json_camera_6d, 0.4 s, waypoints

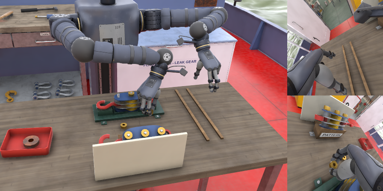R 27 61 1153, -4 84 54, -56 43 -71, 18, tips 15 30 124, 24 63 126, 6 64 125, -10 42 56, -22 42 51. L 257 -54 1203, -4 85 52, -48 -47 74, 96, tips 16 12 123, 24 -106 124, 7 -106 126, -10 -40 66, -21 -39 60. Base. Camera 734, 4 -84 -54
{"right": {"position": [0.027, 0.061, 1.153], "rotation": [0.828, 0.327, -0.455, -0.559, 0.430, -0.709], "gripper": 0.018, "thumb": [0.015, 0.030, 0.124], "index": [0.024, 0.063, 0.126], "middle": [0.006, 0.064, 0.125], "ring": [-0.010, 0.042, 0.056], "little": [-0.022, 0.042, 0.051]}, "left": {"position": [0.257, -0.054, 1.203], "rotation": [-0.878, 0.224, -0.423, -0.478, -0.474, 0.740], "gripper": 0.096, "thumb": [0.016, 0.012, 0.123], "index": [0.024, -0.106, 0.124], "middle": [0.007, -0.106, 0.126], "ring": [-0.010, -0.040, 0.066], "little": [-0.021, -0.039, 0.060]}, "base": [0.000, 0.000, 0.000]}

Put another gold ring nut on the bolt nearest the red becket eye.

{"right": {"position": [0.024, 0.014, 1.152], "rotation": [0.988, -0.048, 0.145, 0.148, 0.538, -0.830], "gripper": 0.003, "thumb": [0.016, 0.042, 0.121], "index": [0.023, 0.055, 0.123], "middle": [0.007, 0.059, 0.123], "ring": [-0.010, 0.044, 0.056], "little": [-0.021, 0.041, 0.051]}, "left": {"position": [0.257, -0.054, 1.203], "rotation": [-0.878, 0.225, -0.423, -0.478, -0.474, 0.740], "gripper": 0.096, "thumb": [0.015, 0.012, 0.123], "index": [0.024, -0.106, 0.124], "middle": [0.007, -0.106, 0.126], "ring": [-0.010, -0.040, 0.066], "little": [-0.021, -0.039, 0.059]}, "base": [0.000, 0.000, 0.000]}
